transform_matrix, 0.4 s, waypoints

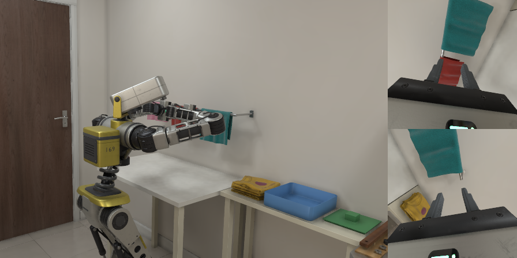R 468 -110 419, 98 0 -17, 17 0 98, 44. L 467 95 418, 99 0 -17, -17 -1 -99, 44. Base. Camera -823 -1451 649, 67 73 -16, 74 -67 4
right matrix: 0.001 0.175 0.985 0.468 1.000 0.002 -0.002 -0.110 -0.002 0.985 -0.175 0.419; gripper: 0.044
left matrix: 0.001 -0.171 0.985 0.467 -1.000 -0.006 0.000 0.095 0.006 -0.985 -0.171 0.418; gripper: 0.044
base: 0.000 0.000 0.000

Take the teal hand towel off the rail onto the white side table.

right matrix: 0.001 0.182 0.983 0.469 1.000 0.008 -0.003 -0.110 -0.009 0.983 -0.182 0.418
left matrix: 0.004 -0.176 0.984 0.468 -1.000 -0.008 0.003 0.095 0.008 -0.984 -0.176 0.418
base: 0.009 0.000 0.000
